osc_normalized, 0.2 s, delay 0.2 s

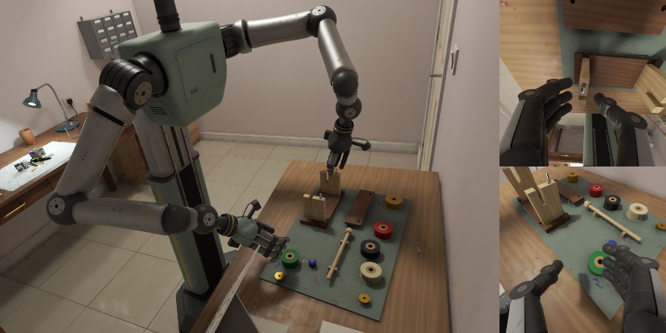R 432 -192 82, 53 58 -62, 76 -64 6, 61, tips 0 -40 145, 23 38 147, 0 38 147, -23 39 147. L 498 150 134, -23 4 -97, -2 -100 -4, 32, tips 0 26 145, 23 -24 147, 0 -24 147, -23 -24 147. Base. Camera 814 -811 762, -49 71 -51, 86 49 -15

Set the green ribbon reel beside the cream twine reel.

[0.060, 0.020, -0.065, -0.025, -0.015, 0.009, 0.02, 0.000, 0.000, 0.000, 0.000, 0.000, 0.000, 0.000, 0.000, 0.000, 0.000, 0.000, 0.000, 0.000, 0.000, 0.000, 0.000, 0.000, 0.000, 0.49, 0.000, 0.000, 0.000, 0.000, 0.000, 0.000, 0.000, 0.000, 0.000, 0.000, 0.000, 0.000, 0.000, 0.000, 0.000]
